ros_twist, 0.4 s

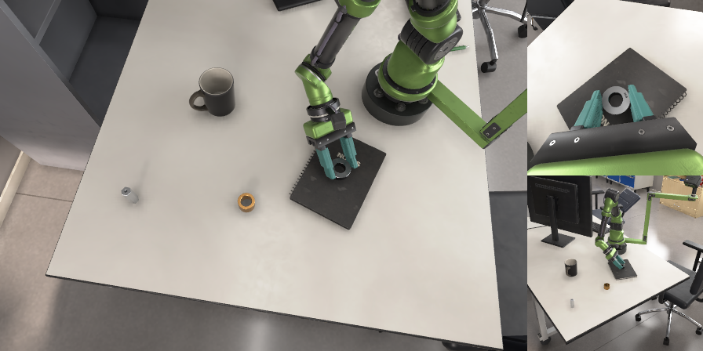R 258 75 40, 12 73 -68, 99 -16 0, 47. Camera 590 237 777, -23 -31 -92, -81 59 0

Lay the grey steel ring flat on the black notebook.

twist: {linear: {x: 0.001, y: 0.000, z: -0.014}, angular: {x: 0.01, y: 0.01, z: 0.00}}
gripper: {position: 0.037}
